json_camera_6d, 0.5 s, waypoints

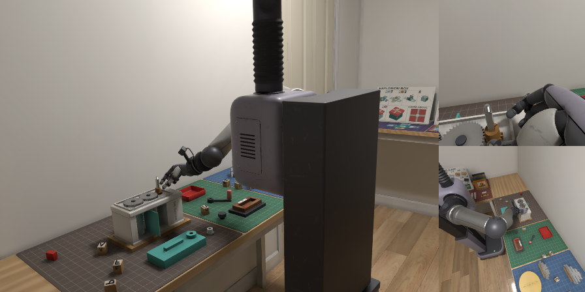R -189 129 1217, -71 70 -10, -33 -20 92, 21, tips 13 16 104, 13 63 105, 6 37 62, -9 34 56. Base. Camera 552, -5 -97 -23
{"arm": {"position": [-0.189, 0.129, 1.217], "rotation": [-0.623, -0.686, -0.376, -0.332, -0.203, 0.921], "gripper": 0.021, "thumb": [0.013, 0.016, 0.104], "index": [0.013, 0.063, 0.105], "middle": [0.006, 0.037, 0.062], "ring": [-0.009, 0.034, 0.056]}, "base": [0.000, 0.000, 0.000]}

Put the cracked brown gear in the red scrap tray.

{"arm": {"position": [-0.205, 0.144, 1.214], "rotation": [-0.623, -0.681, -0.384, -0.343, -0.203, 0.917], "gripper": 0.010, "thumb": [0.013, 0.023, 0.105], "index": [0.013, 0.053, 0.105], "middle": [0.005, 0.037, 0.062], "ring": [-0.009, 0.034, 0.055]}, "base": [0.000, 0.000, 0.000]}
